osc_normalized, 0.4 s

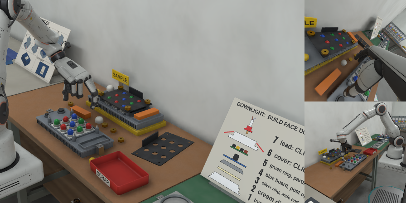R 560 214 105, 0 0 -100, 30 -95 0, 126, tips 21 -7 176, 34 140 178, 9 140 178, -14 57 94, -30 55 85. Base. Camera -459 -1275 909, 64 65 -41, 72 -69 1

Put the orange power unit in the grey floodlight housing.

[0.090, 0.136, -0.012, -0.002, 0.005, -0.141, -0.85, 0.000, 0.000, 0.000, 0.000, 0.000, 0.000, 0.000, 0.000, 0.000, 0.000, 0.000, 0.000, 0.000, 0.000, 0.000, 0.000, 0.000, 0.000]
